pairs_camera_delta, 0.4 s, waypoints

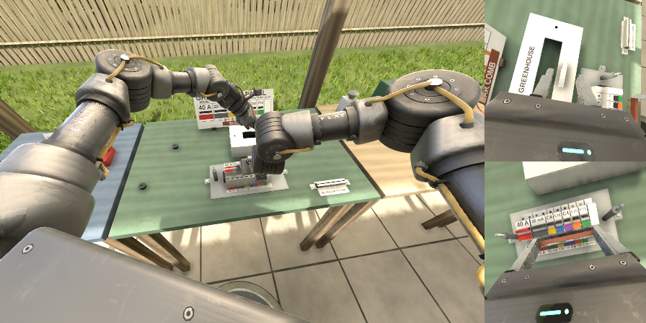R 44 27 633, -7 15 99, 99 -11 9, 103. L 80 -138 741, 64 45 62, 11 75 -65, 45. Base. Head 16 49. Camera 1454, 0 -66 -75

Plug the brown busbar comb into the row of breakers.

R: position x=+1 y=+9 z=+10 rotation rx=+0.2 ry=-0.1 rz=+0.0 grip=-10 | L: position x=+1 y=+0 z=+0 | base forward=+0 left=+0 turn_left=+0.0 | head pan=-0.1 tilt=+0.0
